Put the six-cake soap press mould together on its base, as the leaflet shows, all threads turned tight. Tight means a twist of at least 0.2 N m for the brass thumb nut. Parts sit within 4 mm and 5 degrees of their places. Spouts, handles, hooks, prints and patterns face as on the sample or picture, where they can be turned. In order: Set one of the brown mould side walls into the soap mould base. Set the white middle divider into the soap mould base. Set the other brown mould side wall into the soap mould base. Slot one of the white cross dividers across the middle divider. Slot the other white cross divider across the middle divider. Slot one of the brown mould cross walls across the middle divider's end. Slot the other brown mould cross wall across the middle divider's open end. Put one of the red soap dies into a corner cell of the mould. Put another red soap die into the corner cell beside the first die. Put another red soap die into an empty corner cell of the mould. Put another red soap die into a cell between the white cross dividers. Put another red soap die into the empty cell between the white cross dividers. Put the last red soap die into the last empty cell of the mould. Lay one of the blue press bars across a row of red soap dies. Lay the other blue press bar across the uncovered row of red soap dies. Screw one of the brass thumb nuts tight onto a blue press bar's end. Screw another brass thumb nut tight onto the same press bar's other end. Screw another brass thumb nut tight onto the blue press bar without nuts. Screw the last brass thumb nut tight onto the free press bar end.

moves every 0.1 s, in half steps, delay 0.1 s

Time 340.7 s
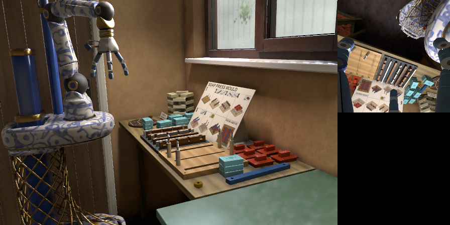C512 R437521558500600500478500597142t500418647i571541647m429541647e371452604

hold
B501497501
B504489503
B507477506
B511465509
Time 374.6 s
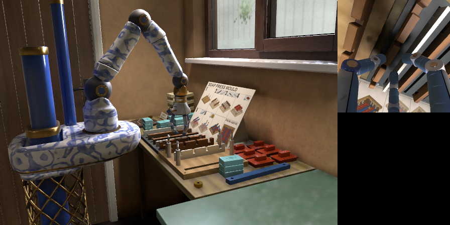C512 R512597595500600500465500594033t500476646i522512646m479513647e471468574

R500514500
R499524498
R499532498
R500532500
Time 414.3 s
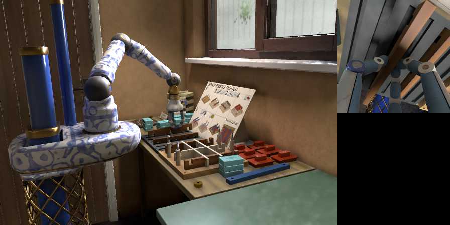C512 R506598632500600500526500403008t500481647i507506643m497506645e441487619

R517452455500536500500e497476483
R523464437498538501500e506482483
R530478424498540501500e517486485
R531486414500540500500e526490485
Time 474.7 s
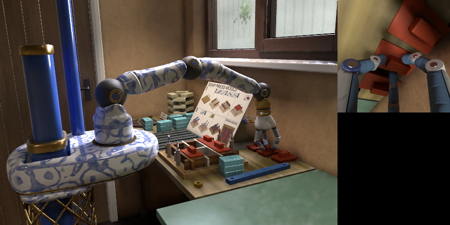C512 R606608560515599505591485539033t500476646i521513646m479512647e521518546

hold
Rt500502500i499499500m502499500
Rt500504500i497498500m504498500
Rm504498500
Rt500504500i497498500m504498500
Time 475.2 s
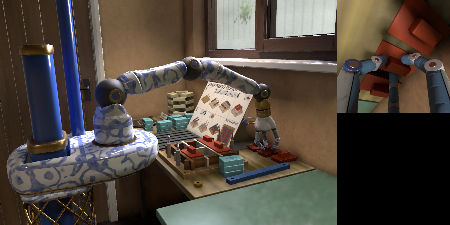C512 R606608560515599505591484539027t500479646i519511646m482510647e521518546

Rt500504500i497498500m505498500
Rt500504500i496498500m505497500
Rt500501500i499500500m502499499
Rt500505498i493496497m507495496
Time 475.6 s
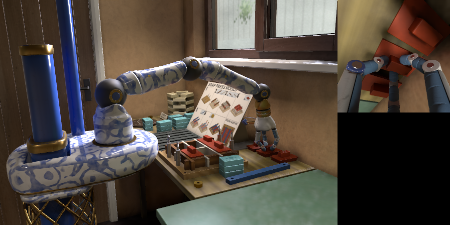C512 R606608560515599505591485539021t500482646i517510646m484509647e521518546

Rt500509495i487492493m513492492
Rt500512494i484491491m517490490
Rm516491491
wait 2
R500486500
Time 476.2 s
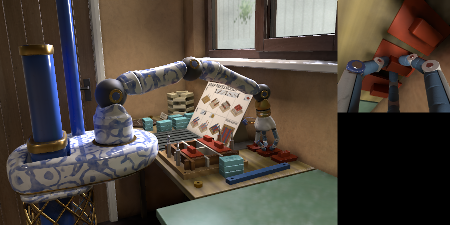C512 R606608560515599505591485539020t500483646i517509646m485508646e521518546

R499470498500498500500t500507497i490495495m511495495
R495448496500488500500
R489434490498478501500
R474432476497468502500t500508496i488494494m512493493
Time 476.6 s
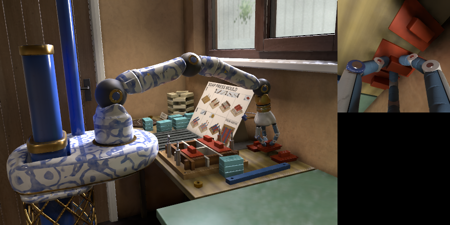C512 R605599559514599506587485546020t500483646i517509646m485509646e520511545

R454442462497464502500t500510495i486493493m514492492
R437458449498462504500t500511495i485492492m516491491
R424472438498462504500e462414478
R416482433498462504500
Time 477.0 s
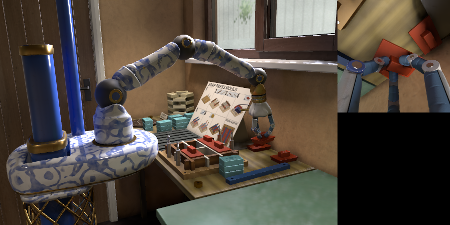C512 R593590549511599508572487568020t500483646i517509646m485508646e512492541

R413484431498462504500
R411486427498462504500
R412488429498462504500
R412488434498462504500
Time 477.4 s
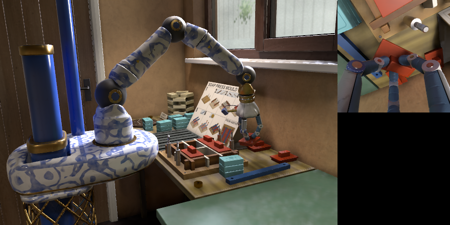C512 R574587535508599509551488585020t500483646i517509646m485508646e504477532

R414488441499462503500
R415490458500460504500
R419490476500460504500
R423490499499460503500e458470488
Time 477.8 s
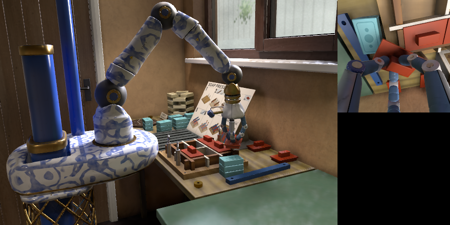C512 R556585526504599511525489596020t500483646i517509646m485508646e495467523

R428490519499462503500
R432492542501462502500
R436492561502462503500
R439492578502462503500
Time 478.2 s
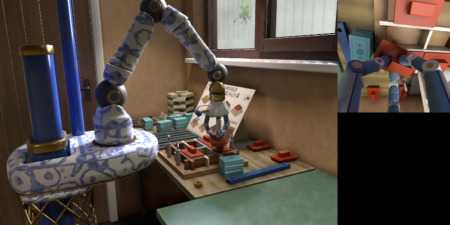C512 R542583534500599512498488599020t500483646i517509646m485508646e486462523

R442494590503462501500
R445500591504464500500
R449508583504468502500
R462518565504474502500
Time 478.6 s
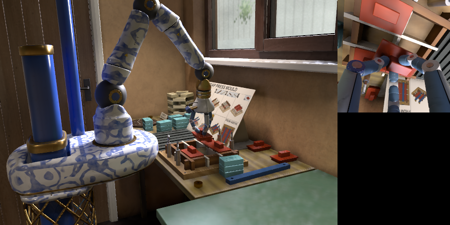C512 R530583552497599513473487595020t500483646i517509646m485508646e482460527

R475528545503482501500
R486526524503490501500i484493492m515492492
R494520510
R498510501
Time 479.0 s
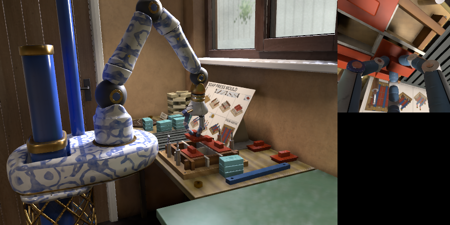C512 R527589559495599514464485592020t500483646i517509646m485508646e485463530

hold
R500500500
hold
hold
R500506500498500497500
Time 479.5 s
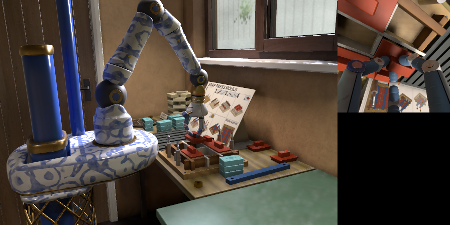C512 R526589559495599514464485592020t500483646i517510646m485508646e485463530

R500512500497500495500
R501518502497502495500
R501520502
R498520501
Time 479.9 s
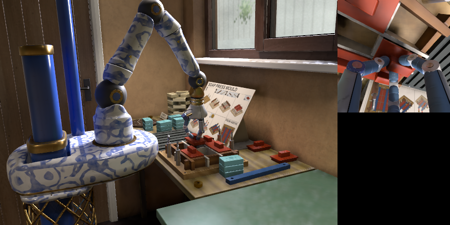C512 R527593559498599512465488593020t500483646i517510646m485508646e486464532

R500518500
R500514500
R500512500
R500508500
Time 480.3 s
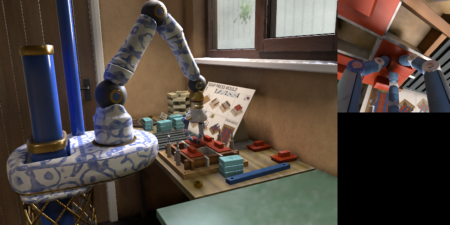C512 R527596559498599512465488593020t500483646i517509646m485508646e489466533

hold
Rm516493492
R500498500499500498500
hold
hold
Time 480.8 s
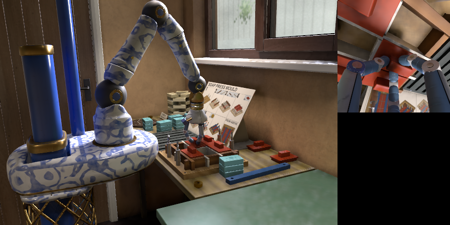C512 R527597559498599512465488593019t500483646i517509646m485509646e489466534

Rt500508496i488494494m512495494
Rt500503499i496498498m504498498
Rt500499500i501500500m499500500
Rt500499500i501501500m499501500
Rt500498500i501501500m499501500
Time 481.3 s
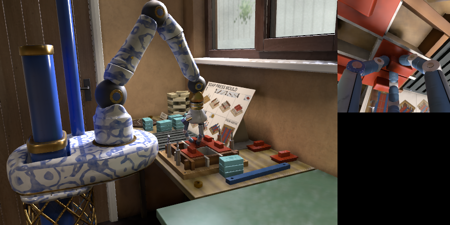C512 R527597559499599512465488593023t500481646i518510646m483509647e488466534

Rt500498500i502501500m499501500
Rt500497500i502501500m498501500
hold
Rm497502500
Rt500498500
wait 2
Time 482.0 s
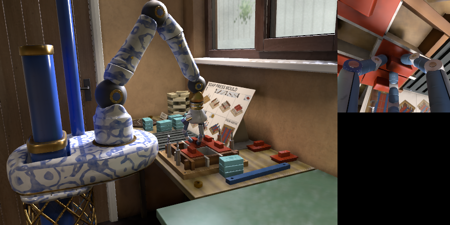C512 R527597559499599512465488593031t500477646i520511646m479512647e488466534

R500498500i500501501
R500496500
hold
hold
hold
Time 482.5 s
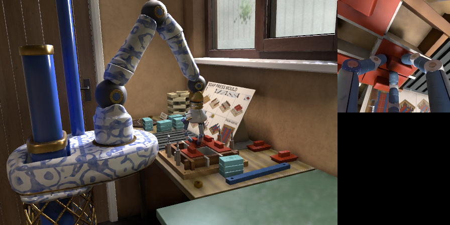C512 R527596559499599512465488593032t500476646i521512647m479512647e488466533

R502486499
R508474498t500497501i503501500m497502500
R527464498502500499500t500494501i505502500m495503500e486490496
R550460498
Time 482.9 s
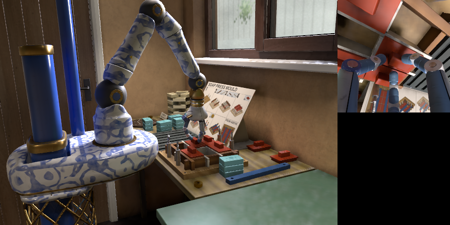C512 R529592559499599512465488593036t500474647i523513647m477513647e486464532

R573452498502500496500t500497500
R590448495504500495500
R601450498504500495500
R606460502504502495500
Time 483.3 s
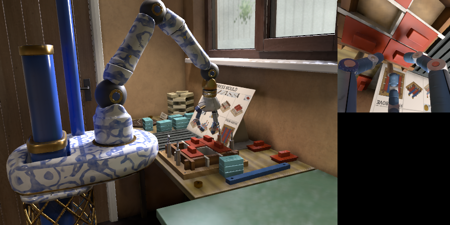C512 R547581558501599515464487592042t500471647i525514647m474515647e489465531

R609480508503502494500
R609502512503500494500
R608526517503500494500
R602544523506502494500
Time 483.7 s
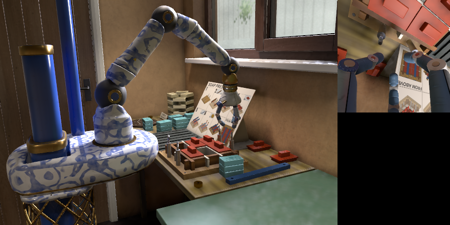C512 R570580561505599516464486592043t500471647i525514647m474515647e501475532

R595556532506502494500e567582523
R590560538
R583558546501500495500
R574552551
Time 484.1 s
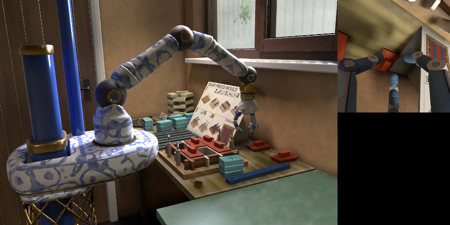C512 R589592568506598518464485592043t500471647i525514647m474515647e515494537

R559542549
R543534542502500496500
R529524529
R517514518
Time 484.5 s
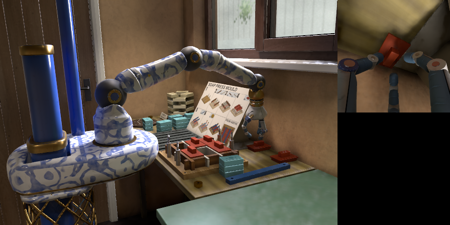C512 R599599576508598519464485592043t500471647i525514647m474515647e521511541

R508506509
hold
hold
hold
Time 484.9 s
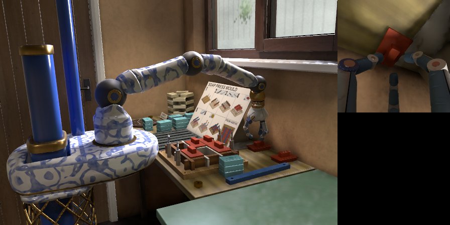C512 R600600578508598519464485592043t500471647i525514647m474515647e522513541

R502508508
R505518513
R504526511
R503528505
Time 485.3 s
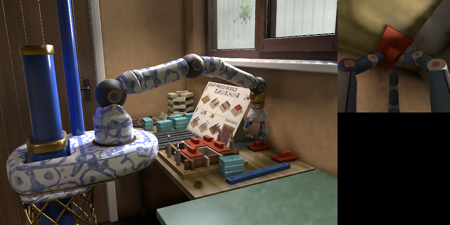C512 R601603579508598519464485592043t500471647i525514647m474515647e523517542

R501526502
R500522500
R500512500
R500504500
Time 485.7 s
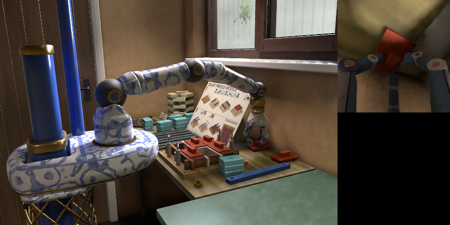C512 R601608580508598519464485592043t500471647i525514647m474515647e523520542

hold
Rt500503500i497498500m503499500
Rt500505500i495497500m504497500
Rt500505500i495497500m504497500
Rt500505500i495497500m504497500
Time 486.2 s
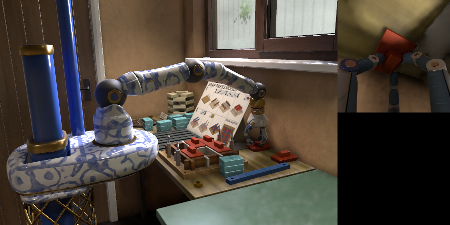C512 R601608580508598519464485592036t500474647i522513647m477513647e523520542

Rt500505500i495497500m505498500
Rt500501500i494497500m505498500
Ri499500499m505497499
Rm505496499
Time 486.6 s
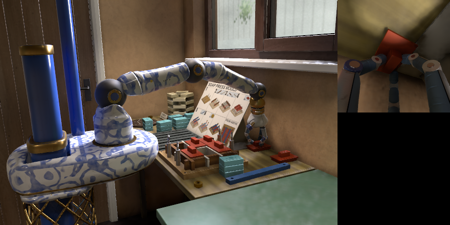C512 R601608580509598519464485592029t500476647i518511648m481512647e523520542

Rm505496499
hold
Rm505496499
Rt500501499m505496499
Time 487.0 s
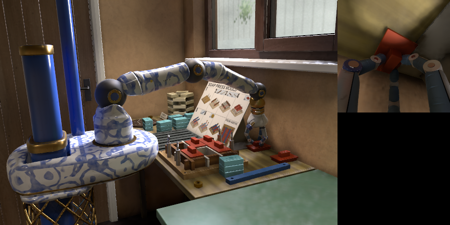C512 R601608580509598519464485592028t500476647i519511647m484510647e523520542

Rm505496499
Rm506496499
Rm506496499
Rm506495499
